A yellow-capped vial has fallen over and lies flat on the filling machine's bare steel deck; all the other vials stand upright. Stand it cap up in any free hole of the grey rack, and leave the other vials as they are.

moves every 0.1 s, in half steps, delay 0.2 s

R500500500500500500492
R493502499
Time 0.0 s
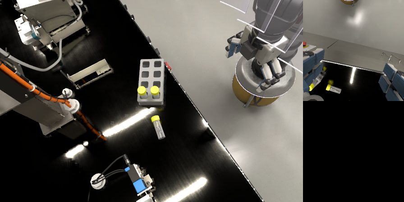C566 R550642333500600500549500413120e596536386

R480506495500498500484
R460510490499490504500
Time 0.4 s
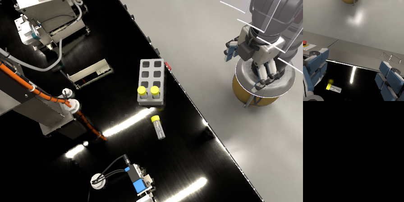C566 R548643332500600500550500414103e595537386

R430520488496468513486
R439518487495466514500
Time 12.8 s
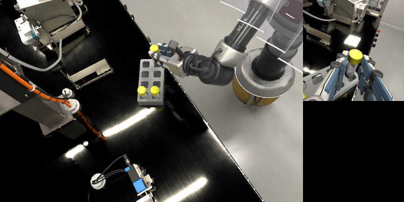C566 R486664366436546562570502571029e573583372

R500514503
hold
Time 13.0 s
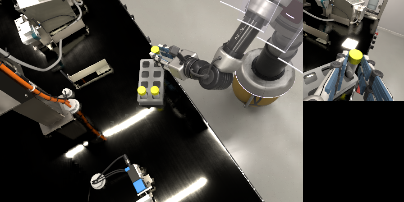C566 R486669368436543564570500571029e573589372

hold
hold
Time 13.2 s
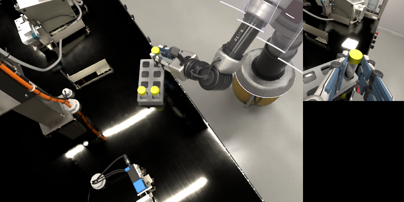C566 R486670368435542563570500571029e573590371

hold
R500504500
R500508500503500500500
R500510500
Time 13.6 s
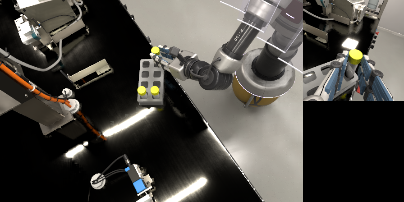C566 R486670368435543563570500571029e573590372

R500510500
R500510500
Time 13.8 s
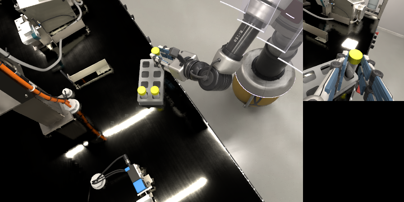C566 R486671368436542564570499571029e572591371

R501512501
R500512500
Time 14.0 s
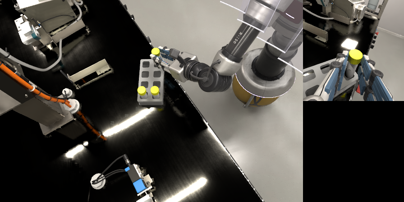C566 R486672368436542564570499571029e572592371

R500512500
R500510500
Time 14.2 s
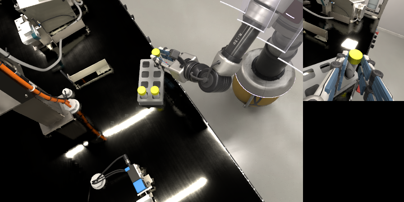C566 R486673368436542564570499571029e572593371

R500510500
R500510500
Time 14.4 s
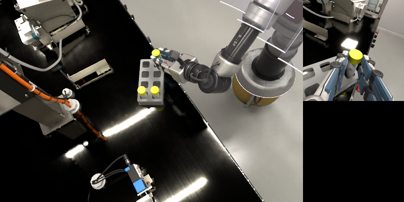C566 R486674368436542564570499571029e572594371

R500512500
R500512500
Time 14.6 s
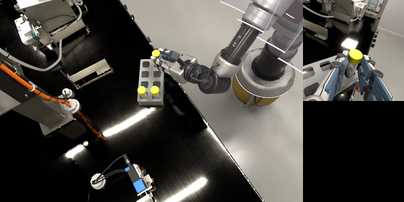C566 R486675368436542564570499571029e572595371

R500512500
R500512500
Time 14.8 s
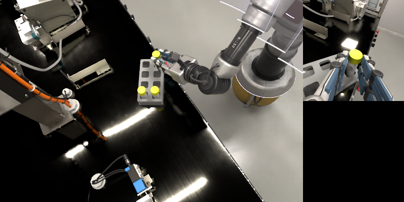C566 R486676368436542564570499571029e572596371

R500510500
R500510500
